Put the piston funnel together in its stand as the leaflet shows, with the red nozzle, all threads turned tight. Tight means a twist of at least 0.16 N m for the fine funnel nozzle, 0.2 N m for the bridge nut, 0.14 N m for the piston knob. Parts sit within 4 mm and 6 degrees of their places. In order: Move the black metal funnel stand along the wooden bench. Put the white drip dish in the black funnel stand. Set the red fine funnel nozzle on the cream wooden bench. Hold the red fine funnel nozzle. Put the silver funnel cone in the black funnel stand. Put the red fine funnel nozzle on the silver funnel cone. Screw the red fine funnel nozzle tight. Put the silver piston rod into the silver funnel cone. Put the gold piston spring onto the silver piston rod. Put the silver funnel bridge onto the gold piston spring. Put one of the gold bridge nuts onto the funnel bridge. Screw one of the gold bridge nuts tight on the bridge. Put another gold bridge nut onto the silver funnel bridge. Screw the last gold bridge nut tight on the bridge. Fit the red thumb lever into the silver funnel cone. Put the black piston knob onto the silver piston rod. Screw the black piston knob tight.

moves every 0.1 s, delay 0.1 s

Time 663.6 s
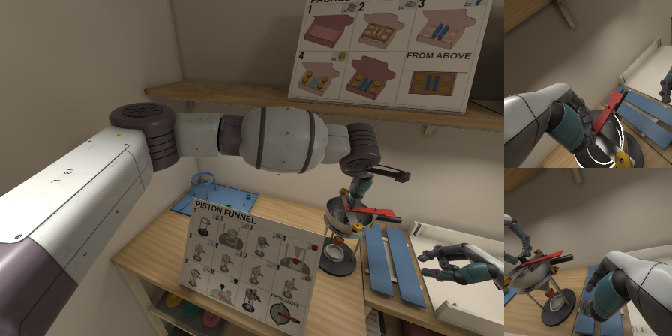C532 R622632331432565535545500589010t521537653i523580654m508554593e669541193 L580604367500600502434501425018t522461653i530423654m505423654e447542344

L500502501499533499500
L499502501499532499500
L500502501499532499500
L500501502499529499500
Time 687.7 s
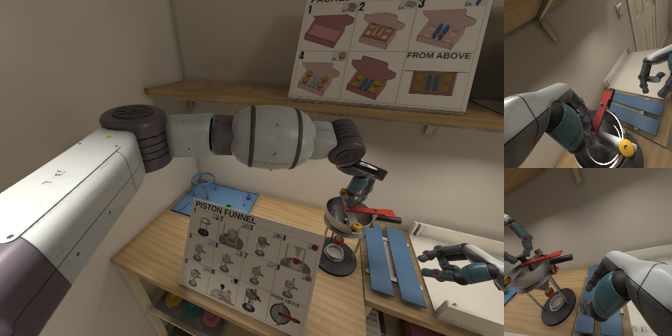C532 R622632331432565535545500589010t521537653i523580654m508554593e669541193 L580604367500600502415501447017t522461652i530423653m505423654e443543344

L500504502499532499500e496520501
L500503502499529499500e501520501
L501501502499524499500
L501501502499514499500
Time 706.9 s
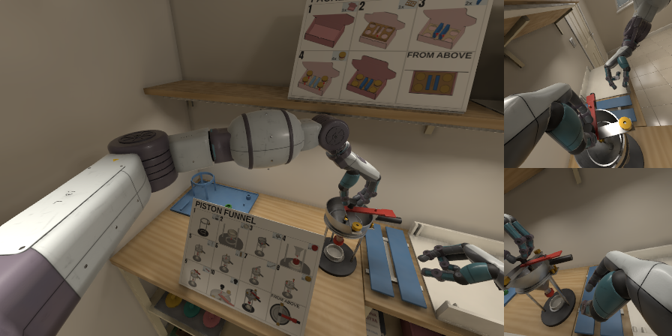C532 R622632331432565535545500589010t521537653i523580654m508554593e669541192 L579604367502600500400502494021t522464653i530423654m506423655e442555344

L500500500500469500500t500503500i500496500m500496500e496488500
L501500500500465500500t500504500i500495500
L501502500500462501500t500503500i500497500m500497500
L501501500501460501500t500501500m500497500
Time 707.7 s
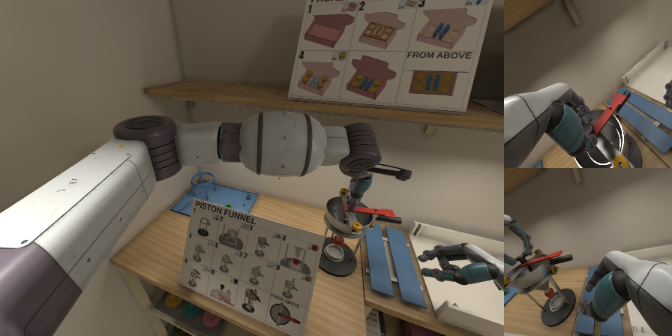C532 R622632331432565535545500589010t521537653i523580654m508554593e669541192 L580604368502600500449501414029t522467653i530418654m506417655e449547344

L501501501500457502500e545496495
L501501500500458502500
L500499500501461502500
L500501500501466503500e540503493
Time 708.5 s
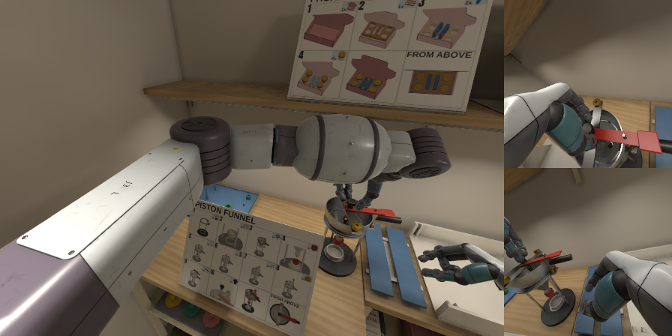C532 R621632330432565535545500589010t521537653i523580654m508554593e668541192 L580603368500600502539501408029t521467653i530417654m506417655e475547340

hold
hold
Lt500498500i500501500m500503500
Lt500496500i500504500m500505500
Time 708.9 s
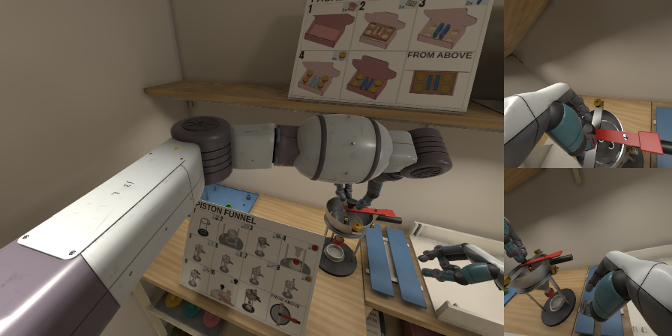C532 R622632330432565535545500589010t521537653i523580654m508554593e669541192 L580603368500600502539502408029t521467653i530417654m506417655e476547340

Lm500505500
Lt500496500i500504500m500505500
Lt500497500i500504500m500506499
Lt500502500i500504500m500501499
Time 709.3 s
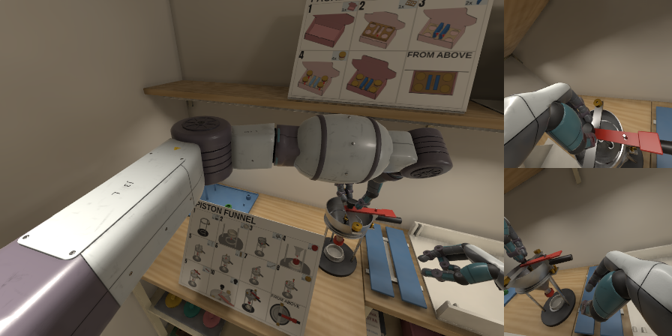C532 R622632330432565535545500589010t521537653i523580654m508554593e669541192 L580603368499600502539502408022t521464653i530421654m506422655e476547340

Lt500499500i501500500m500501500
Lt501490498i500504499m500503499
Lt501482495i500507497m500505498
Lt501484496
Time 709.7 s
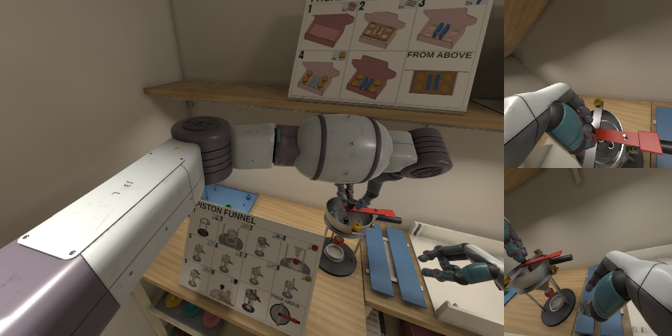C532 R622632330432565535545500589010t521537653i523580654m508554593e669541192 L580603368499600502539502408021t522464653i530423655m506423655e476547340

Li500509497m501507498
hold
L500501500
L500502500i499508498
L500504500500503500500
L500505500500511500500t501484495i499509497m500507497
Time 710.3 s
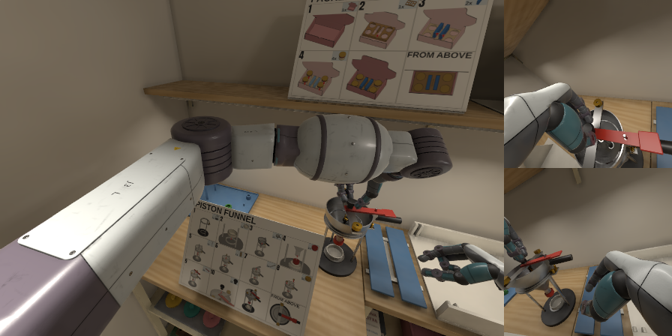C532 R622632331432565535545500589010t521537653i523580654m508554593e669541192 L580603368499600502539502408018t522462653i530423654m506424655e476547340

L500506500500519500500t501482495i499511497m500508497
L500506500500526500500t501480494i500512496e472497505
L499505500499531499500e467497506
L499505500499533499500m501508497e464499506
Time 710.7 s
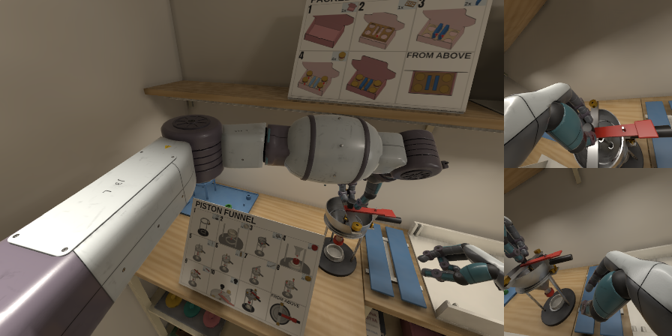C532 R622632331432565535545500589010t521537653i523580654m508554593e669541193 L580604368499600502517502401017t522462653i530424654m505424655e470546342

L499505500499533499500e464503505
L499505500500533499500e465505503
L499505500499533499500e466506502
L499505500499532499500e468508502
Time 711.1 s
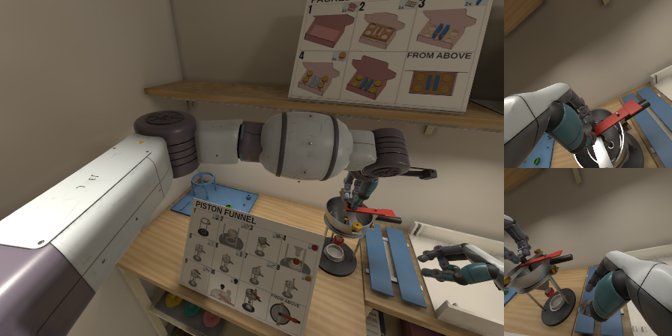C532 R622632331432565535545500589010t521537653i523580654m508554593e669541193 L580604368499600502471502404017t522462653i531424654m506424655e456545344

L499505500499532498500e471509501
L499505500499533498500e474510501
L499505501499533499500e478510500
L499505501499532499500e483511500
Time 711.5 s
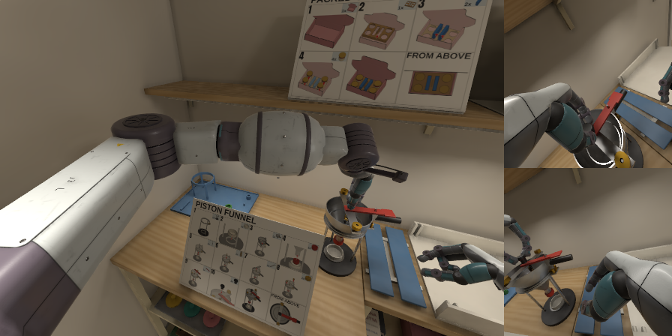C532 R622632331432565535545500589010t521537653i523580654m508554593e669541193 L580604368500600502432502427017t522462653i531424654m506424654e445547344

L500505501499532499500e488512499
L500505501499533499500e493515499
L500504501499532499500e498517500
L500503501499528499500e502518500
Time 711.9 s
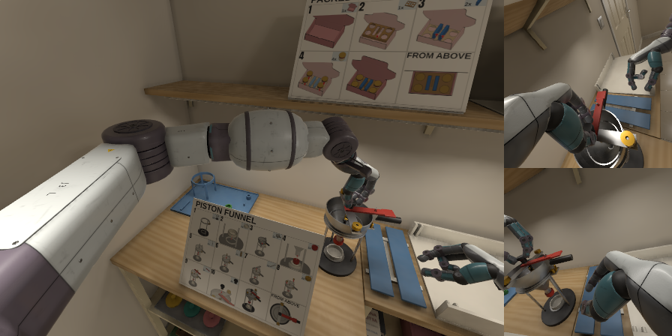C532 R622632331432565535545500589010t521537653i523580654m508554593e669541193 L580604368501600501407501464017t522462653i531424654m506424654e441551344

L500502501499522499500
L501501501499512499500
hold
L501502500500501500500
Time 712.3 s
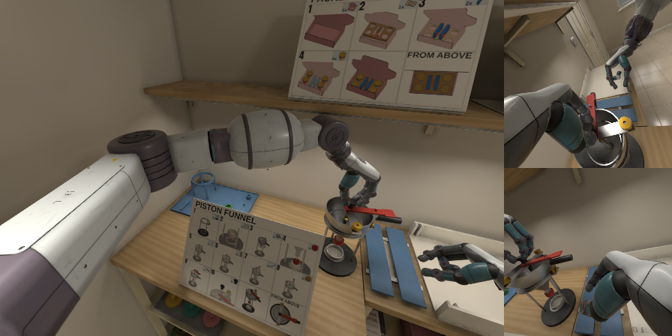C532 R622632331432565535545500589010t521537653i523580654m508554593e669541192 L579604367502600500400502494017t523462653i531424654m506425655e442556344

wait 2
L501501500t500486496i499507498m500505498
Lt500497499i500502499m500501499
L501500500t500501500i500499500m500499500
L501499501499498500500
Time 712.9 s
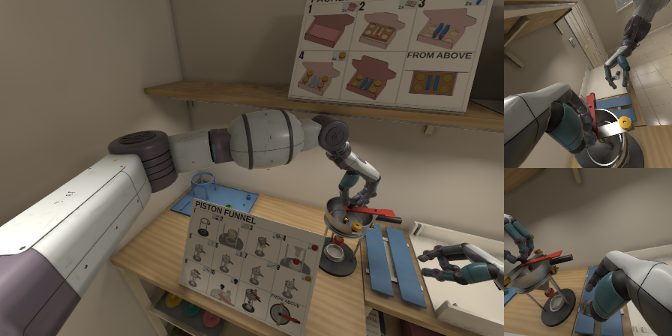C532 R622632331432565535545500589010t521537653i523580654m508554593e669541192 L579604367502600501400502495019t523463653i530423654m506424654e442556344

L500499500499487500500t500501500i500499500m500499500
L500500500500474500500i500499500m500499500
L500500499501466500500t500503500i500496500m500496500e496485500
L501500499501463500500i500496500
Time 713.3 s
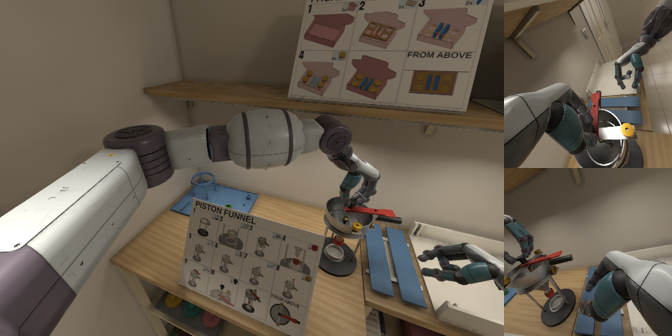C532 R622632331432565535545500589010t521537653i523580654m508554593e669541192 L579604367501600500404501471022t523465653i531422654m506423655e441553344

L501502500500461500500m500496500
L501501501500459501500t499500500m500497500
L501501501500456501500
L502501500501453502500i499499501e537489499
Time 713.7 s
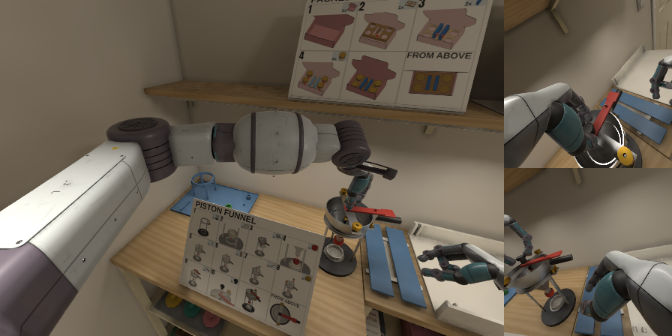C532 R622632331432565535545500589010t521537653i523580654m508554593e669541192 L580604368502600500434501425029t522467653i531418654m506418655e444549344

L502501500501452502500
L502499500501451502500e550492496
L501501500501453502500
L500500501501458503500
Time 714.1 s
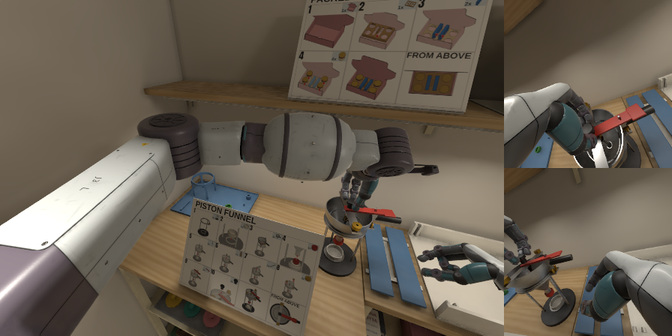C532 R622632331432565535545500589010t521537653i523580654m508554593e669541192 L580604368502600501496501400029t522467653i530417655m506417655e459546343

L500500501501467503500e539502492
L500500500501481502500
hold
L498501500
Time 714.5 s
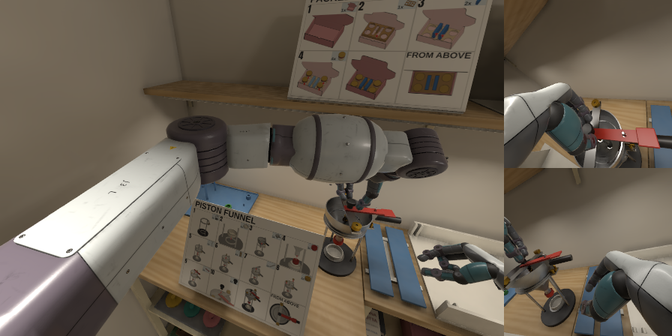C532 R622633331432565535545500589010t521537653i523580654m508554593e668541192 L580604368501600502534502406029t522467653i530417655m506417655e473547341

L499500500500500501500
Lt500497500i500504500m500503500
Lt500495500i500507500m500505500
Lt500495500m500505500
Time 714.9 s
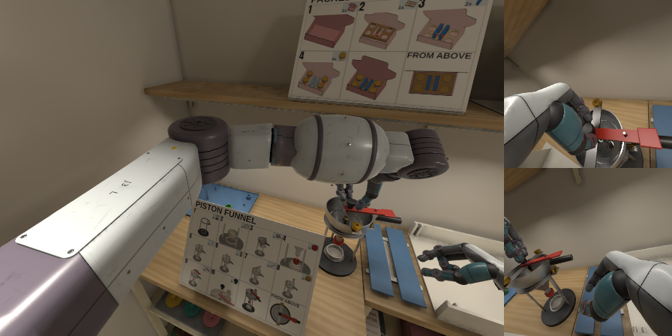C532 R622632331432565535545500589010t521537653i523580654m508554593e669541192 L580604368500600502534502406026t522465653i530419655m506419655e474547341

Lt500495500i500507500m500505500
Lt500501500i500502499m500505500
Lt500498500i500504499m500501500
Lt500489497i500508497m500502498
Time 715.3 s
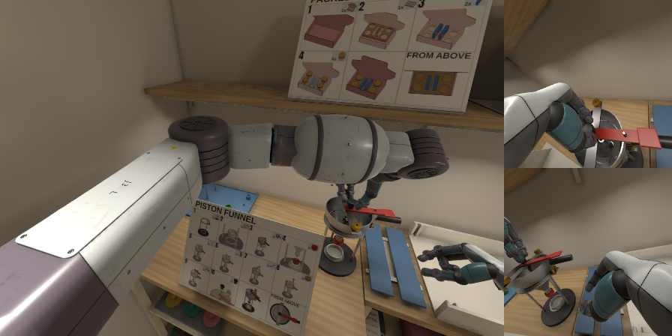C532 R622632331432565535545500589010t521537653i523580654m508554593e669541192 L580604368499600502534502406021t522465654i530423655m506424655e474547341

Lt501481495i500512497m500503498
hold
Lt502483495m501505498
L499501500i499512496
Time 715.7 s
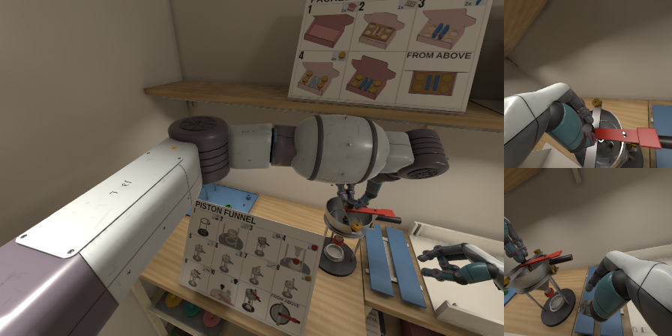C532 R622633331432565535545500589010t521537653i523580654m508554593e669541192 L580604368499600502534502406018t521462653i530424655m505424654e474547341

L500502500t502483495
L500504500500502500500i499513496
L500505500499510500500t503481494i499513495m500506498
L499506500499519500500t503479494i499515495
L499506500500526500500t503478493m500507498e472497506
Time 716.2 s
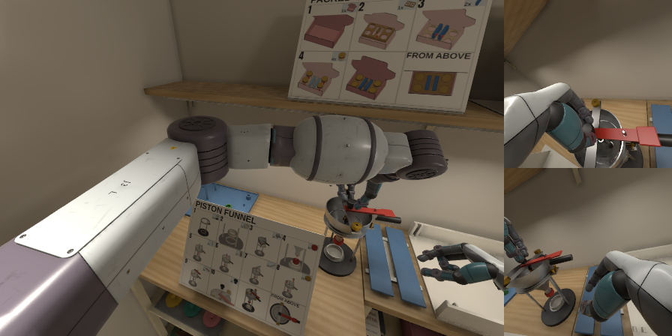C532 R622633331432565535545500589010t521537653i523580654m508554593e669541193 L580604368500600502529502404018t521462653i530425655m506424654e473547341

L499505500500530500500m500506498e468497506
L499505500499532499500e465500505
L499505500499532499500e465504504
L499505500499532499500e466505503
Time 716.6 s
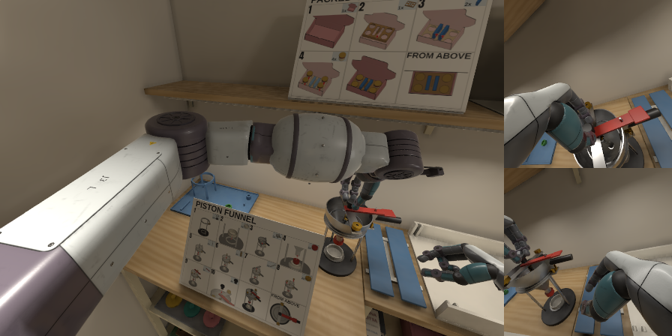C532 R622633331432565535545500589010t521537653i523580654m508554593e669541193 L580604368500600502490502401017t521462653i530424655m505424654e462545343

L499505500499532499500e468507503
L499505500499532499500e470508502
L499505500499532499500e473508501
L499505501499531499500e476508500
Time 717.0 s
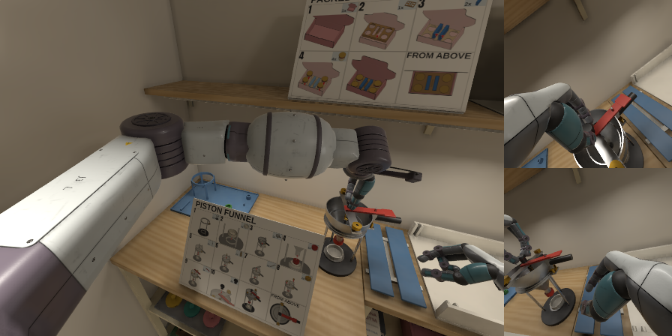C532 R622632331432565535545500589010t521537653i523580654m508554593e669541193 L580604368500600502448502415017t521462653i530424655m505424654e450546344

L499505501499531499500e480510500
L499505501499532499500e484511500
L499505501499532499500e488512499
L499505501499531499500
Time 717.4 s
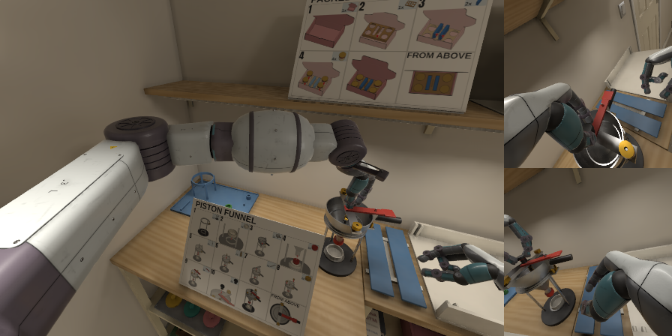C532 R622632331432565535545500589010t521537653i523580654m508554593e669541192 L580604367501600502416502445017t522462653i530424655m505424654e442549344

L499504501499530499500
L500503501499527499500
L500502501499522500500
L500502501499513500500
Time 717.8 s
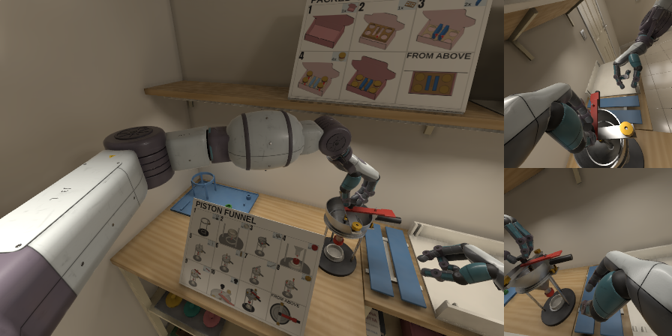C532 R622633331432565535545500589010t521537653i523580654m508554593e669541193 L580604368502600501401502484017t522462653i530424655m505424654e441554344

hold
hold
L501501501t502481494i500515495m501505498
Lt501491498i500507498m500502499
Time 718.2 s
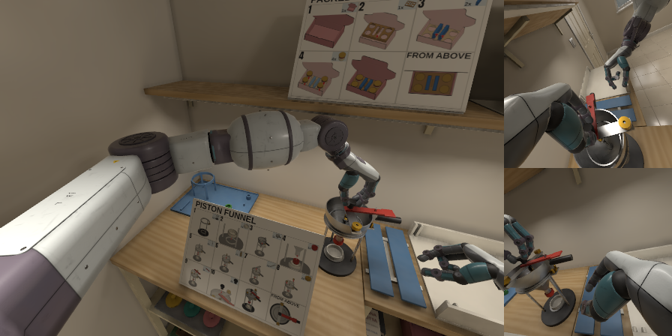C532 R622632331432565535545500589010t521537653i523580654m508554593e669541193 L579604368502600500400502495017t522462653i530424655m505424654e442557344

L501500501t500501500i499500500m499500500
L500499500500498500500i499499500m500499500
L500499500500486500500i500499500m500499500
L500500500500474500500t500500499i500499500m500498500
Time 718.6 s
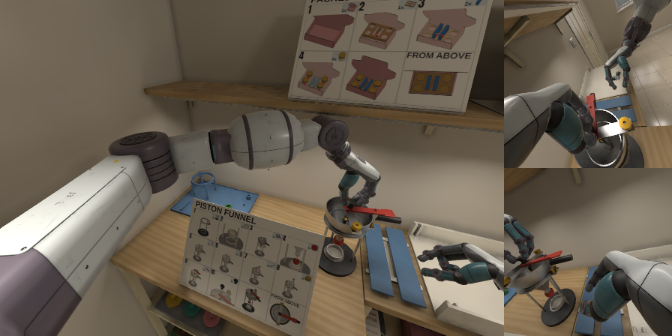C532 R622632331432565535545500589010t521537653i523580654m508554593e669541192 L579604367502600500400502494021t522464653i529423655m505424654e442556344

L500500500500466501500t500501500i500498500m500498500e497484501
L501501500500464501500t500504500i500494499m500495500
L501501500500461500500t500504500i500493499m501495500
L502500500501459500500t500503500i500496499
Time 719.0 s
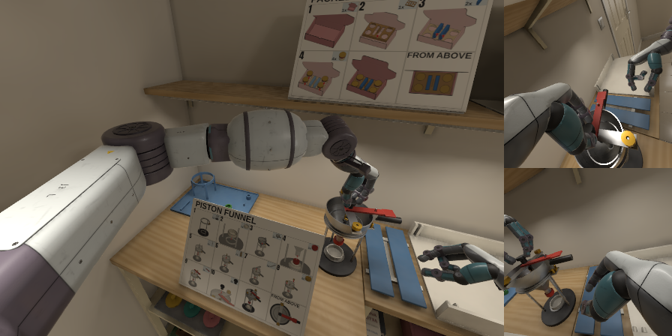C532 R622632331432565535545500589010t521537653i523580654m508554593e669541192 L579604367501600500412501453025t522466653i530420655m505421654e441551344

L501501500501456501500t499500500
L501502499501454502500i500501500e537490499
L502500500501452502500
L502500500501451502500t500499500e551493495
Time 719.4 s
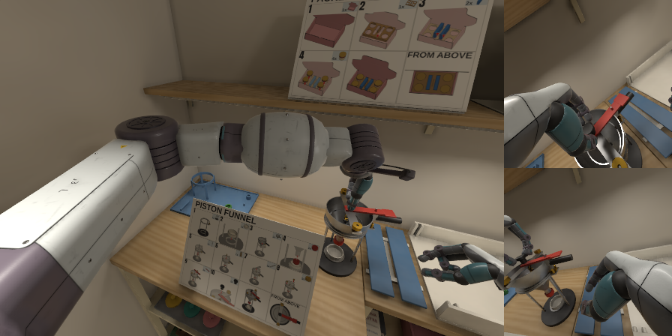C532 R622632330432565535545500589010t521537653i523580654m508554593e669541192 L580604368502600500455501411031t521468653i530416654m506417654e450547344

L501502500500453502500i500501500
L500501500500458503500
L500501500500467503500e539501493
L500500500501481502500
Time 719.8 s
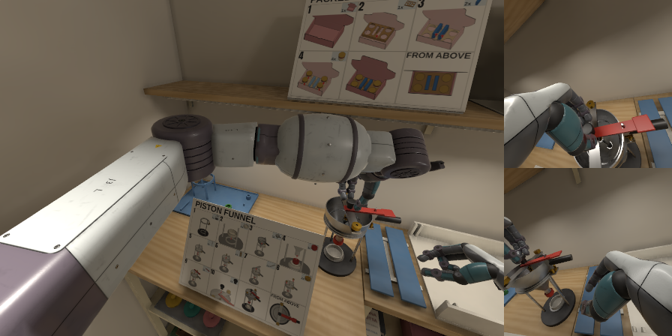C532 R622633331432565535545500589010t521537653i523580654m508554593e669541192 L580604368501600501518501402030t521467653i530417654m506417654e468547342

hold
hold
hold
hold
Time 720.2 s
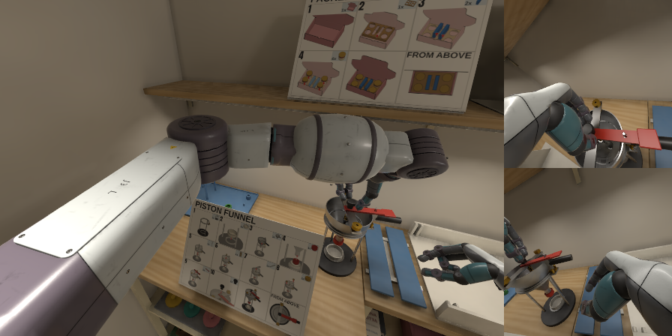C532 R622632331432565535545500589010t521537653i523580654m508554593e669541192 L580603368500600502534502406029t521467653i530417654m506417654e474547341

hold
Lt500496500i500503500m500504500
Lt500495500i500504500m500505500
Li500504500
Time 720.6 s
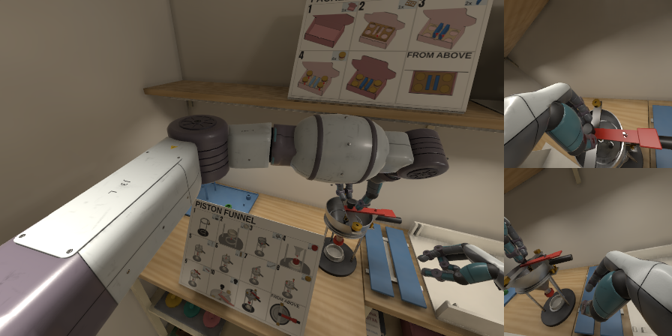C532 R622632331432565535545500589010t521537653i523580654m508554593e669541192 L580604368500600502534502406028t521466653i530418654m506418654e474547341

Lt500496500i500504500m500505500
Lt500501500i500505500m500501500
Lt500498500i500501500
Lt501489497i500505498m500502498
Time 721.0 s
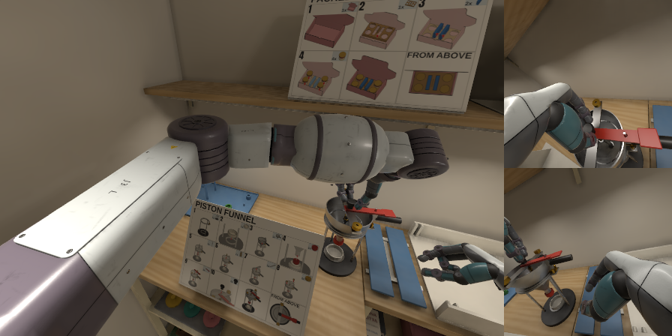C532 R622632331432565535545500589010t521537653i523580654m508554593e669541192 L580603368500600502534502406021t521464654i530423655m506423655e474547341

Lt502482495i500507497m500504498
L500501500t501485495
Lt501486496i500509497m500505498
hold
hold
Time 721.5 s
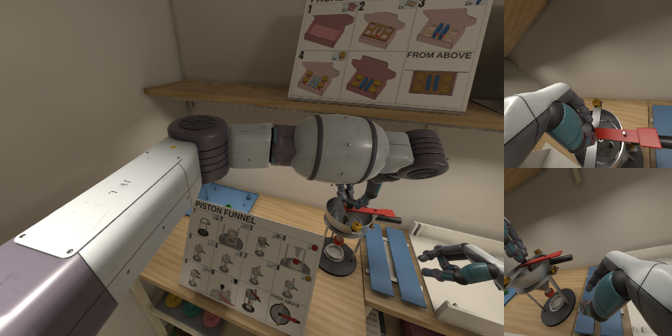C532 R622632331432565535545500589010t521537653i523580654m508554593e669541192 L580604368500600502534502406018t522461653i530423654m505423654e474547341

L500501500
L500503500
L500504500500506500500
L500505500499515500500t501485496i499510498m501505499
L499505500499523500500t501482495i499511497m501506499
L499505500500528500500t502480494i499513496m501507498e470498505
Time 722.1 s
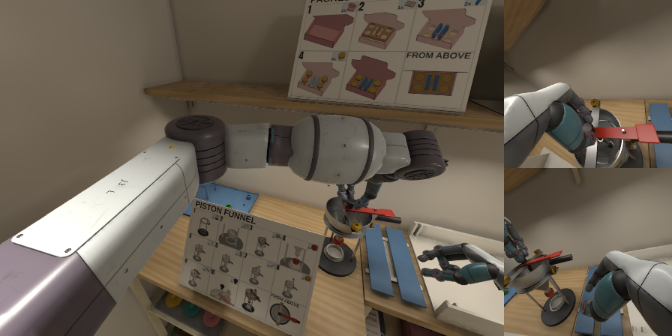C532 R622632331432565535545500589010t521537653i523580654m508554593e669541193 L580604368500600502525502403018t522461653i530423654m505423654e471547342

L499505500500531499500e467498505
L500505500499532499500e466501505
L499505500499532499500e466505504
L499505500499532499500e467506503
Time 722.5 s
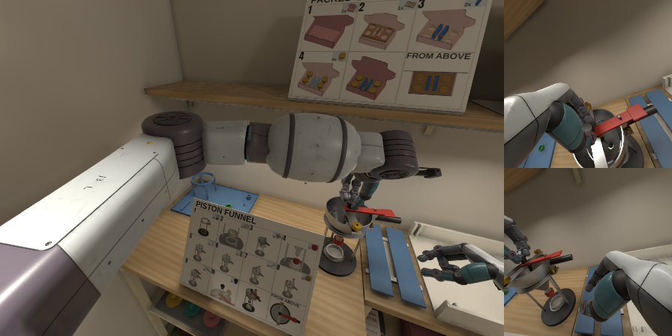C532 R622633331432565535545500589010t521537653i523580654m508554593e669541193 L580604368500600502484502401017t522461653i529423654m506423654e460545344

L499505501499532499500e469507502
L499505500499532499500e471509501
L499505500499531499500e474509500
L499505501499531499500e478509500
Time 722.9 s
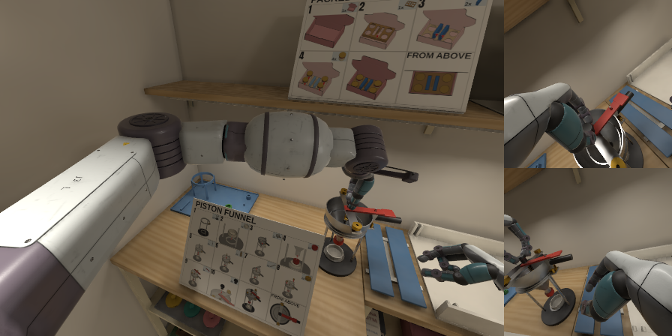C532 R622632331432565535545500589010t521537653i523580654m508554593e669541193 L580604368500600502443502418017t522461653i529423654m506423654e448547344

L499505501499532499500e481510500
L500505501499532499500e486512500
L500505501499531499500e491513500
L500505501499531499500e496516500
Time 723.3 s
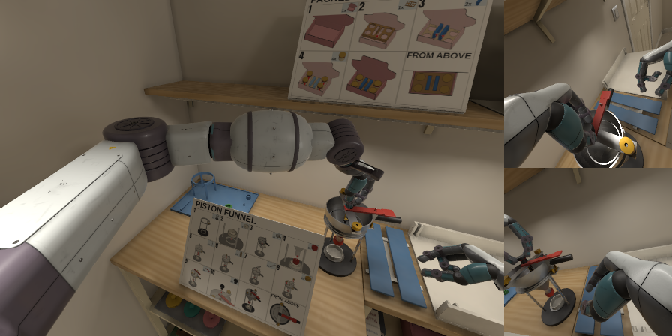C532 R622632331432565535545500589010t521537653i523580654m508554593e669541193 L580604367501600502413501450017t522461653i529423654m506423654e442549344

L500504501499529499500e500517499
L500502501499526499500e504516499
L501502501499517499500
L501502501
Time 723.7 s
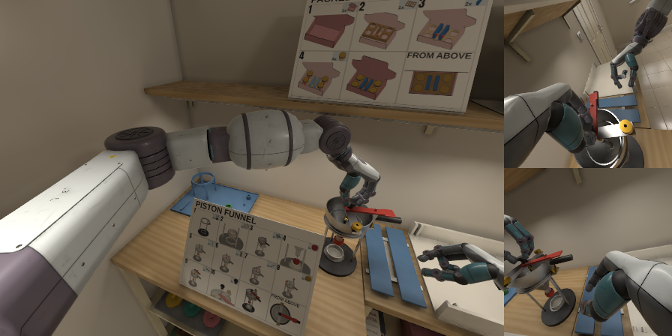C532 R622632331432565535545500589010t521537653i523580654m508554593e669541192 L579604368501600501401502488018t522461653i529423654m506423654e441554344

L501502501499502500500
Lt500480494
hold
L501502500t500482494i500511496m500505498
